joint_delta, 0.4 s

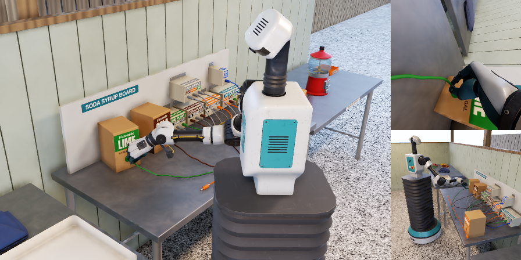R joints 2 41 82 46 -35 -59, 488 -533 65, 38 -49 -79, 79 61 0, 0, tips 19 37 125, 21 55 127, 6 45 63, -10 43 56, -22 42 51. Torso joints 433. Base. Camera 216 1154 1053, 0 -90 -44, -100 0 1

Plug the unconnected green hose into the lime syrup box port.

R532501461530499454501t498516495i499483493m500500500r500500500l501499500 B500500500
